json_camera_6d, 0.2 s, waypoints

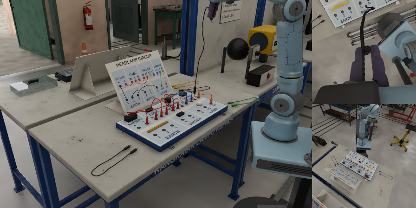R 225 -367 1093, -14 80 58, 80 -25 54, 11. Base. Camera 666, 0 -90 -43
{"arm": {"position": [0.225, -0.367, 1.093], "rotation": [-0.579, -0.542, 0.610, 0.804, -0.250, 0.540], "gripper": 0.011}, "base": [0.000, 0.000, 0.000]}

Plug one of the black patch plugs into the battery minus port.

{"arm": {"position": [0.225, -0.367, 1.093], "rotation": [-0.578, -0.542, 0.610, 0.804, -0.250, 0.540], "gripper": 0.000}, "base": [0.000, 0.000, 0.000]}
